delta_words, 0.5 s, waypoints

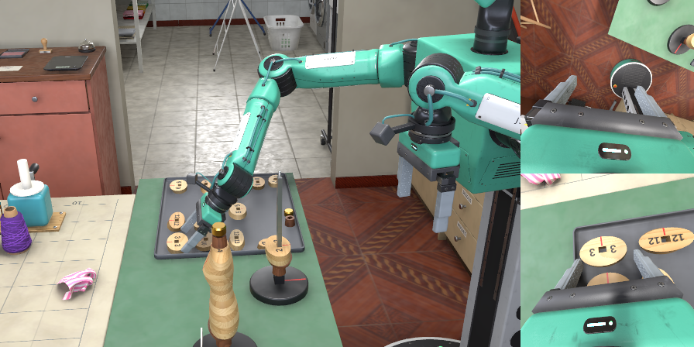R -202 870 1403, -64 76 -8, -12 0 99, 95. L 256 488 879, 0 100 0, -26 0 97, 110. Base. Camera 1714, 0 44 90, 100 1 0

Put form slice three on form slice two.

R left 29 down 1 near 4 tipaway 0 L right 0 tipaway 0 B500500500
